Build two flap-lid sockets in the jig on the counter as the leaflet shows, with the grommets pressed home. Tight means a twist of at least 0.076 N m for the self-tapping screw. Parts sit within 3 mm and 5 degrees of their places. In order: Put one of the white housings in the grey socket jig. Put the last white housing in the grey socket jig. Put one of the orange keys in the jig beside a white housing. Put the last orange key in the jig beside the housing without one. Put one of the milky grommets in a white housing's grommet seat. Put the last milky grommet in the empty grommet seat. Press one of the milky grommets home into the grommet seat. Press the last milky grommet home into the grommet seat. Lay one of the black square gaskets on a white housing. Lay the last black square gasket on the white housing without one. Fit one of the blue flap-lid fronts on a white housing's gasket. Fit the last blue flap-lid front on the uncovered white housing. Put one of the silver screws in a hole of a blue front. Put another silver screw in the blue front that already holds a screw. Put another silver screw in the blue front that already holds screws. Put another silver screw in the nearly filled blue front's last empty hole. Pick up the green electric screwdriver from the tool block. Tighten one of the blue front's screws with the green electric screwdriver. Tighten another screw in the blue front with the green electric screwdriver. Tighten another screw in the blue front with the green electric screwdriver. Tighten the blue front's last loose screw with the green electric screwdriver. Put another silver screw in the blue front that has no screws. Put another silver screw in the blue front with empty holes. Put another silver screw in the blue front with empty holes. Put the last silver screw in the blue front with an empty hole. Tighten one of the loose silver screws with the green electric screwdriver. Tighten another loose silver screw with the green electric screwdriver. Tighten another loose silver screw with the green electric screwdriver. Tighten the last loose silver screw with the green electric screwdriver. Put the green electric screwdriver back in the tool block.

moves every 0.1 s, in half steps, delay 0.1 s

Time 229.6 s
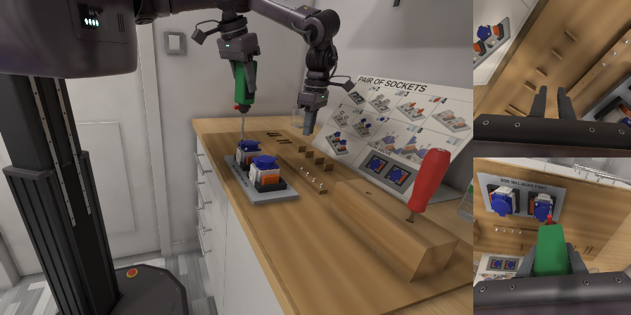C524 R509523411529594519445500584042e476442327 L560556427500600500438500422017e501459464

R500516497
hold
hold
R497516497
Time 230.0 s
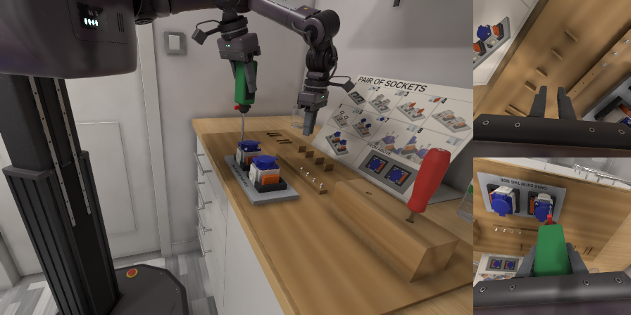C524 R509523411528594519445500584042e476443327 L560557427500600500438500422017e501459464

hold
R499518496
hold
hold
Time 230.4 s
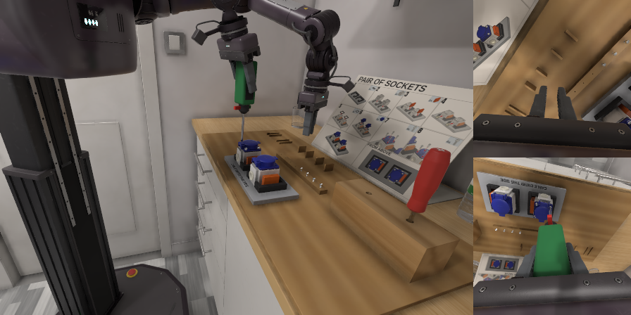C524 R509523411528594519445500584042e476443327 L560556427500600500438500422017e501459464

hold
hold
R497518497
hold
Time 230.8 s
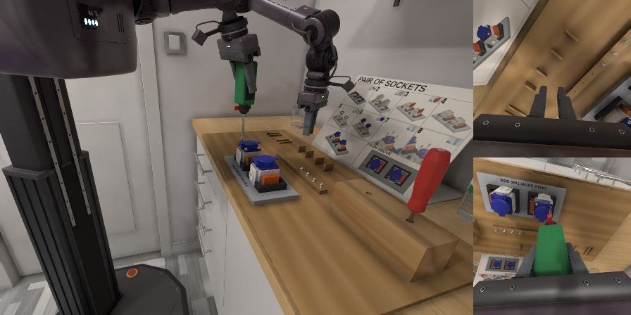C524 R509524411528594519445500584042e476443327 L560556427500600500438500422017e501459464

hold
R499518496
hold
R499518496
